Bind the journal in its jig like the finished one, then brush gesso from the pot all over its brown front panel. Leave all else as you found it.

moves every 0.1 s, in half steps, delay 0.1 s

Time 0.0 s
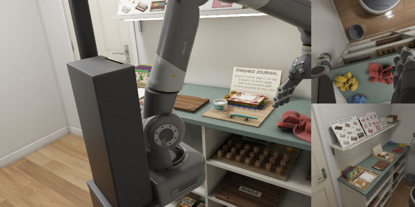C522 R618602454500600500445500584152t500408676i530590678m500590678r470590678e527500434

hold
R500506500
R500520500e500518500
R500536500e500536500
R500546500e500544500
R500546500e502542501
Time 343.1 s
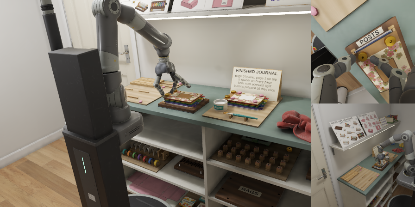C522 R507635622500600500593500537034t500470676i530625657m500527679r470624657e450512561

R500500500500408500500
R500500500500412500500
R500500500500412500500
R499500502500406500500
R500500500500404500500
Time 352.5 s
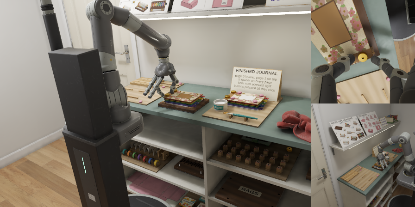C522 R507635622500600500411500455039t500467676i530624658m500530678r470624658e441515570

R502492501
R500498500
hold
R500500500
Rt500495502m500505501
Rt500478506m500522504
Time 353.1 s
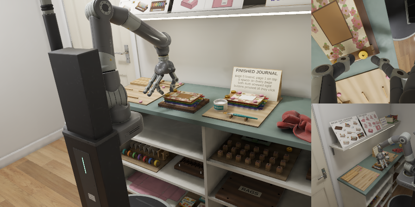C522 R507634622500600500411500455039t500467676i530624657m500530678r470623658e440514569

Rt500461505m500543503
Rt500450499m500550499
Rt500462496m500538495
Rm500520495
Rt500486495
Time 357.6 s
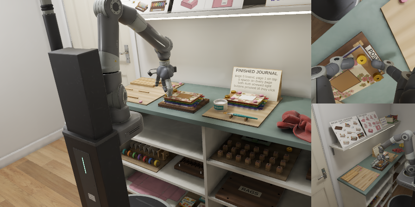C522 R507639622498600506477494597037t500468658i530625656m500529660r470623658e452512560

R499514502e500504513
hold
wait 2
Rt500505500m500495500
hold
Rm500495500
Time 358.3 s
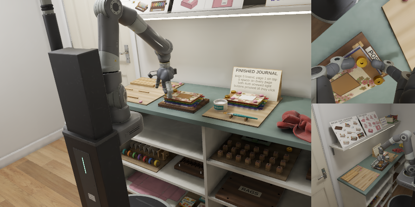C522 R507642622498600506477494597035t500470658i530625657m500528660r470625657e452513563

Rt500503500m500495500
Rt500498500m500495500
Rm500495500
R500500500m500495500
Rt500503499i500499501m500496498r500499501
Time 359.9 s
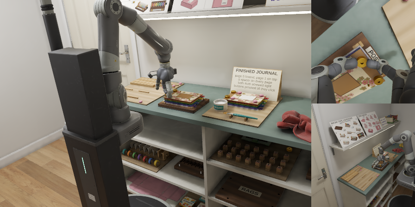C522 R507642622499600506477493597019t500475658i530619661m500517659r470620661e452513562

hold
hold
hold
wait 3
R502500501500538500500
R502500501500576500500
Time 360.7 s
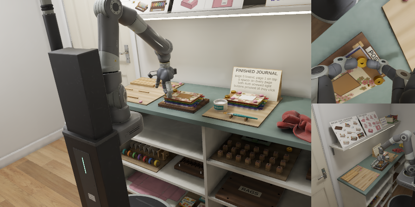C522 R507642622499600506481493598019t500475658i530626655m500517659r470625656e452513562

R503500499500588500500
R501500498499590502500
R501500498499590502500
R501500498500588500500
R501500498500588500500
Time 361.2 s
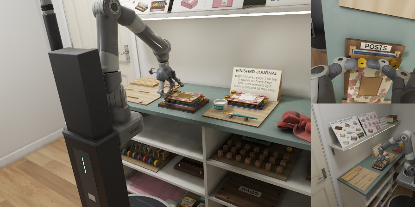C522 R508642622503600505561494579019t500476658i530626655m500517659r470626656e450513563

R501500498500590500500
R501500498500592500500
R501500498500596500500e485504520
R499500497500596500500
R499502497500598500500
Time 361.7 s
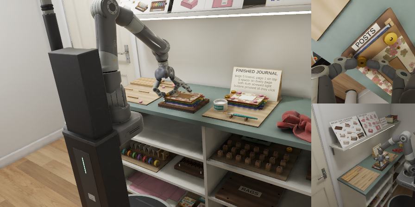C522 R508641621506600500600494501018t500476658i530626655m500517659r470626656e448513566

R499502497500600500500
R499502497500586500500
R499502497500568500500e483508526
R498502499500558500500
R498502499500556500500
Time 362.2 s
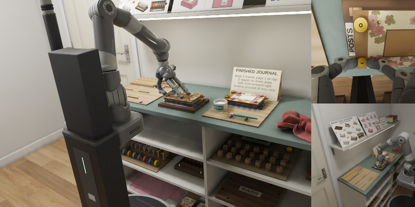C522 R508641621504600496570494429018t500476658i530626655m500517659r470626656e443515572

R498502499500558500500
R498502499500558500500
R496502499500556500500
R496502499499556502500
R498502499499538502500
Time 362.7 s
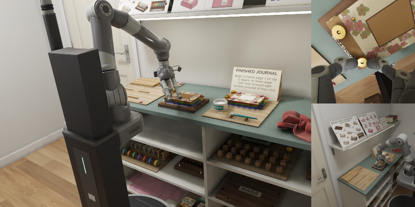C522 R508641621502600494524494403018t500476658i530626655m500517659r470626656e439517577

R498502499500514500500
R498502499500504500500
hold
Rt500517490m500473483
Rt500507496m500488494
R498500499t500499500m500500501
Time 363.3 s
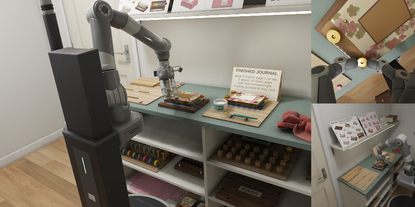C522 R508641621501600494513494401018t500476658i530626655m500517659r470626656e438518579

R498488499t500498500m500502500
R500474500t500497500m500503500
R500468500t500495500m500507500
R500470500t500496500i500499501m500508500r500500501
R500482500
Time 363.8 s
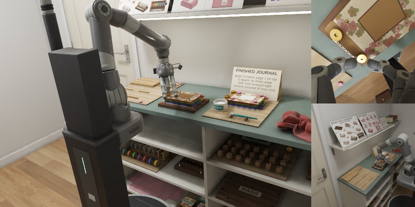C522 R507636621501600494512494401024t500473658i530626655m500520660r470626656e438517575

Rt500499500r500499501
Ri500499501
hold
Rt500499500m500502500
R501516498
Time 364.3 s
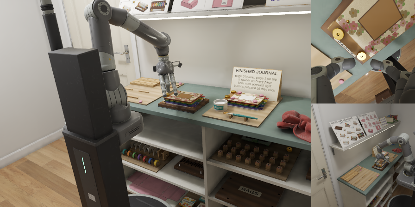C522 R507634621501600494512494401033t500471657i530625657m500527660r470625657e438516574

R503534499
R502536501
R500526500
R501514498
hold
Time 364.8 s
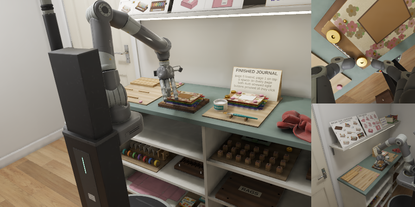C522 R508641621501600494512494401035t500470657i530625657m500528660r470625657e438518579

hold
hold
Rt500505500m500495500
hold
hold
Rt500498500m500495500
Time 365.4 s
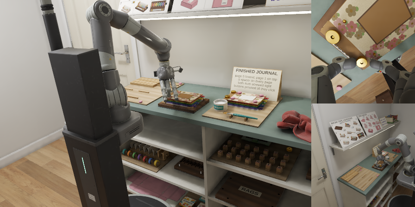C522 R508642621501600494512494401028t500473657i530625657m500524660r470625657e438518579

hold
Rt500498500m500495500
Rm500495500
Rm500495500
Rt500503499m500498499
Rt500509497i500496504m500490494r500496504
Rt500516493i500493506m500479487r500493506
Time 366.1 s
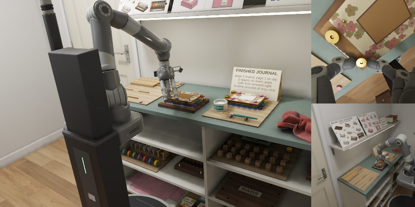C522 R508642620501600494512494401022t500472657i530625657m500518660r470625657e438518579

Rt500520490i500493506m500471480r500493506
Ri500492506r500492506
Rt500521489i500492506m500470480r500492506
Ri500492506m500469480r500492506
Ri500492505r500492505
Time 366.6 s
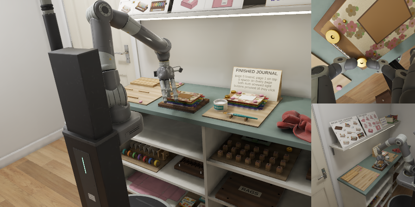C522 R508641621501600494512494401018t500475657i530613666m500517659r470613666e438518579

Ri500492505r500492505
Ri500513490r500513490
Ri500517487m500469479r500518487
Ri500516488r500516487
Ri500508493r500507493
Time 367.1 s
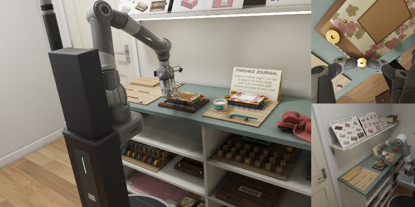C522 R508641621501600494512494401018t500475658i530620661m500517660r470622660e438518579

Ri500504496r500504496
Rr500506494
hold
hold
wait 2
R498502499500526500500
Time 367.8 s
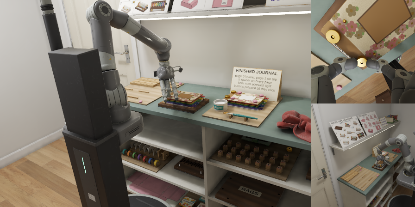C522 R508641621501600494512494401018t500475658i530626655m500517660r470623659e438518579

R498502499500550500500
R498502499500558500500
R498502499500562500500
R497504501500562500500
R499504502500560500500
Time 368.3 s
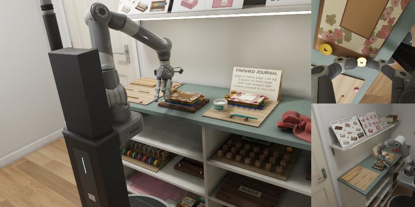C522 R507641621498600494466494406018t500475658i530626655m500516660r470623659e434521584

R499504502500560500500
R499504502500562500500
R499506502500562500500
R497506503499558502500
R497506503499536502500
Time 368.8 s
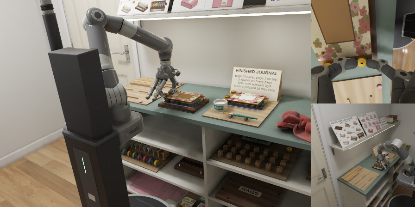C522 R507641621496600496421494438018t500476658i530626655m500517660r470623659e428526592

hold
hold
Rt500516492m500476485r500504497
R499500502t500505498m500491496r500501499
R497480501t500499500m500500501r500499501
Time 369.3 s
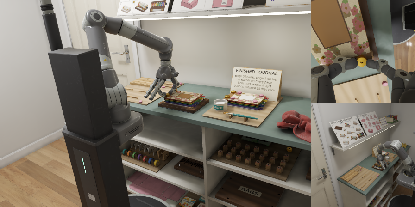C522 R507641621495600496416494446018t500476658i530626655m500516660r470625657e427528594

R499460502t500498500m500502500
R500450500t500496500m500504500
R501458498500502500500t500494500i500499501m500511500r500501500
R500476500t500497500m500509500r500501499
hold
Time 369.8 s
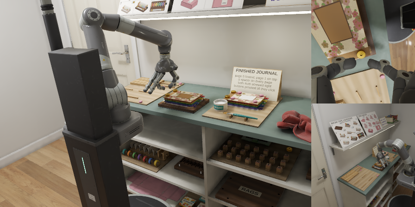C522 R507631621495600497415494447028t500471658i530626656m500522660r470622660e425525590

Rr500504496
hold
R501500503500498500500i500500501
R500500519500486500500r500505496
R496500541502470501500
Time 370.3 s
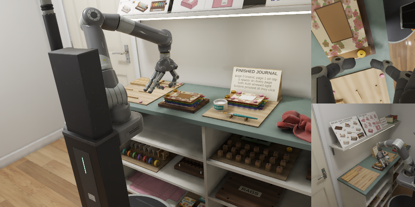C522 R507630622495600497416494445032t500471658i530625656m500526660r470621660e425525590

R497500564503454499500r500503497
R498500580504442499500
R496500590504438499500
R495500594504436499500
R493500593504434499500
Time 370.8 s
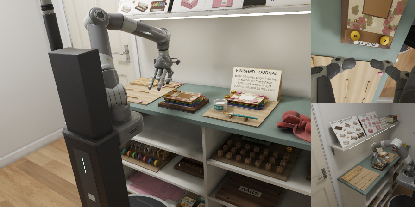C522 R506630642497600497453496412032t500471658i530625657m500526660r470625657e430526593

R496500592504434499500
R496502592504434499500
R495506589503436499500
R496514585503438499500
R497520582504438499500
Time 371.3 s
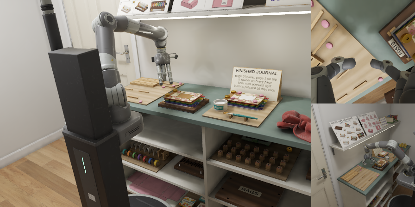C522 R504631668499600497515497401032t500471658i530625657m500526660r470625657e437532602

R497528577504438499500
R496536573503440499500
R497540569503444499500
R497538563503450499500
R497528546503462499500
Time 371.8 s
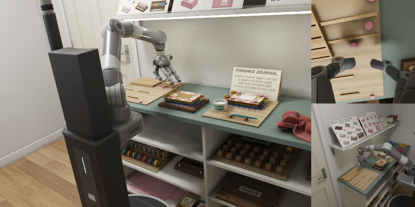C522 R503640688501600498567498426032t500471658i530625657m500526660r470625657e445542613

R498520529503474499500
R501510515502486501500
R499504508502494501500
hold
R500500500
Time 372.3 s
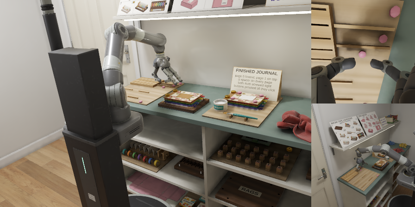C522 R503644695501600499579498439032t500471658i530625657m500526660r470625657e448548617

hold
hold
R503522499
R503542499
R500542500
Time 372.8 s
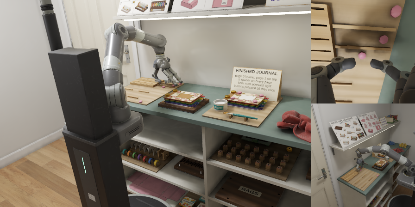C522 R503648694501600499579498439032t500471658i530625657m500526660r470625657e448548618

R500528500
R501514498
hold
hold
hold
Rt500504500m500496500
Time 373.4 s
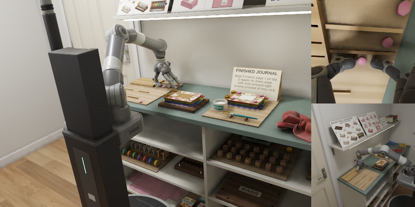C522 R503653694501600499579498439032t500471658i530625657m500526660r470625657e448550619

Rt500505500m500495500
Rm500495500
Rt500503500m500495500
Rt500503500m500495500
Rt500503500m500495500
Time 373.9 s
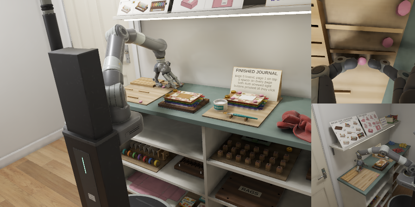C522 R503653694501600499579498439021t500476658i530625657m500520660r470625657e448550619

Rt500504500m500495500
Rt500504500m500495500
Rt500504500m500495500
Rt500500499i500499501m500498499r500499501
Rt500502498i500495504m500495497r500494505
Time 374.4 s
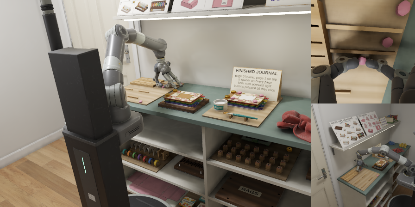C522 R503653694501600499579498439013t500479659i530625657m500515661r470625657e448550619

Ri500493506r500493506
Rt500504498i500493506m500494497r500492506
Ri500492506r500492506
Ri500492506r500492506
Ri500492506r500492505
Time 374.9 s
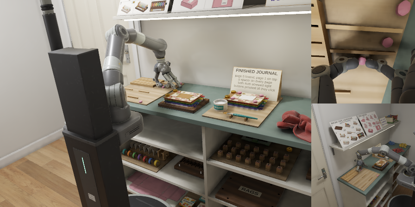C522 R503653694501600499579498439014t500478658i530615665m500515660r470614665e448550619

Ri500492505r500492505
Ri500495503r500492505
R500492500r500492504
R500482500i500496502r500494503
R500472500
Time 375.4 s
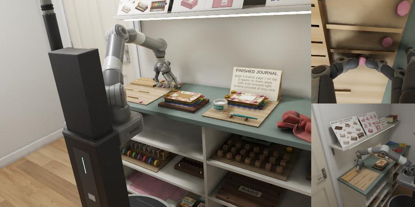C522 R503652695501600499579498439013t500478658i530606671m500515660r470602673e448550619

R500466500i500496502
R500450500i500496502
R500436500
R501442496500496500500
R506456489500492500500
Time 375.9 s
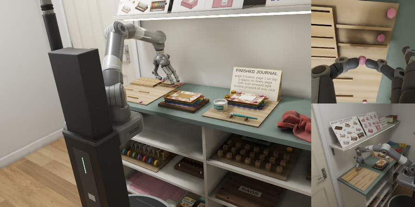C522 R503638695501600500579499439013t500478658i530601674m500515660r470600673e448546616

R511468474498482499500
R516474459497470501500
R525482441499458502500
R531490424499448502500
R534494414499440502500
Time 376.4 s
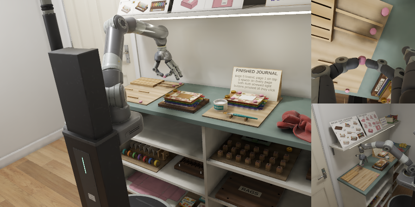C522 R508631683501600499593499464013t500478658i530600674m500515660r470600673e450538608

R535498411500434500500
R537500407498434499500
R537500405497434501500
R538500407499434502500
R538500409499434502500
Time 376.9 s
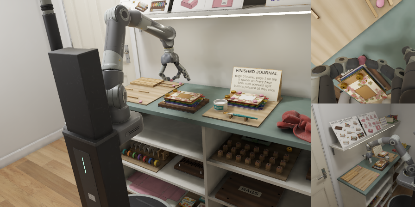C522 R518631658501600500596499526013t500478658i530600674m500515660r470600673e456525591

R535500411497436501500
R533502416498440499500
R526506431498450499500
R520510448498462499500
R512518472497478501500
